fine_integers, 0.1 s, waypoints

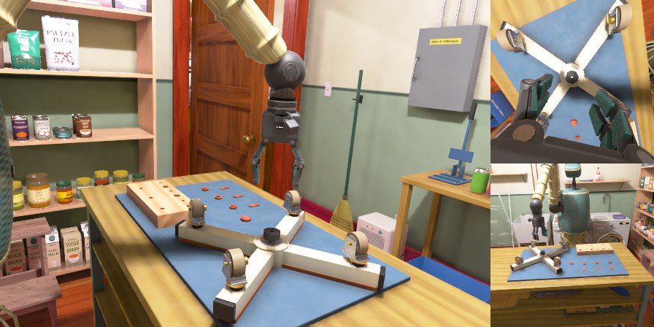R 698 -308 221, 0 1 -100, -79 61 1, 75. Base. Camera 205 -921 449, 54 81 -25, 84 -54 5
69850,-30781,22091,-13816,28206,114,7542,0,0,0

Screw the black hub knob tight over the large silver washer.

done
